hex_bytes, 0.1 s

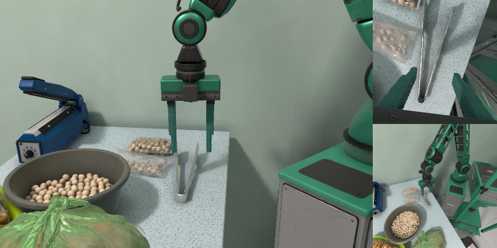R 9 349 794, 1 100 0, 100 -1 -2, 70. Camera 439, 0 35 94, 100 1 0

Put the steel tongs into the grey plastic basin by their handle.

7C87B886D80080083F740
